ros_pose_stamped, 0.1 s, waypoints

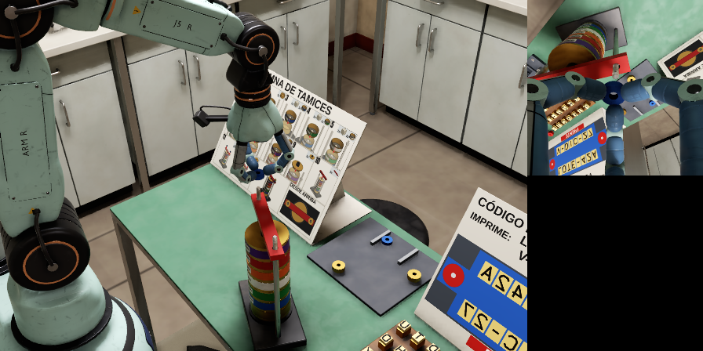R 360 -69 302, 0 -1 -100, 95 33 0, 18, tips 0 -18 132, 13 7 132, -15 8 132. Base. Camera -131 -763 922, 47 65 -59, 79 -61 -4
pose: {position: {x: 0.3599, y: -0.0689, z: 0.3017}, orientation: {x: 0.580, y: 0.814, z: -0.004, w: 0.005}}
gripper: {position: 0.0175}
thumb: {thumb_x: 0.0000, thumb_y: -0.0182, thumb_z: 0.1324}
index: {index_x: 0.0132, index_y: 0.0073, index_z: 0.1325}
middle: {middle_x: -0.0149, middle_y: 0.0082, middle_z: 0.1324}
base: {forward: 0.0000, left: 0.0000, turn_left: 0.000}

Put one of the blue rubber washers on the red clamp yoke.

pose: {position: {x: 0.3605, y: -0.0667, z: 0.2872}, orientation: {x: 0.584, y: 0.811, z: -0.003, w: 0.006}}
gripper: {position: 0.0032}
thumb: {thumb_x: 0.0000, thumb_y: -0.0132, thumb_z: 0.1294}
index: {index_x: 0.0073, index_y: 0.0043, index_z: 0.1286}
middle: {middle_x: -0.0104, middle_y: 0.0058, middle_z: 0.1295}
base: {forward: -0.0002, left: 0.0001, turn_left: 0.000}
